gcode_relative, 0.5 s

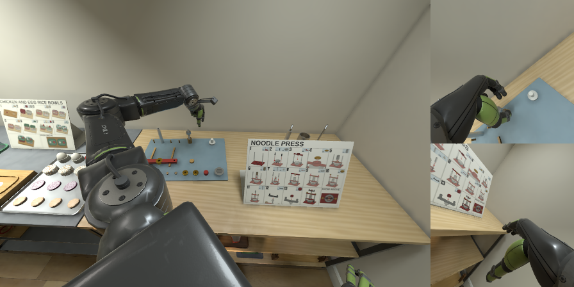R 368 -134 72, 58 0 -81, 81 -1 58, 96, tips 15 -12 123, 21 106 124, 4 106 125, -13 107 122, -28 104 102. L 419 629 204, 0 0 -100, -71 -71 0, 33, tips 15 -22 124, 24 -70 125, 6 -71 125, -10 -40 66, -22 -39 59. Base. Head 51 43. Camera 73 67 647, 46 57 -68, 78 -63 0

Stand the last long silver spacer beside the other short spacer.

T1 G91 G1 X-0.4 Y0.0 Z0.2
T2 G91 G1 X-77.6 Y87.2 Z-18.9 A0.0 B0.3 C9.4 S33.2
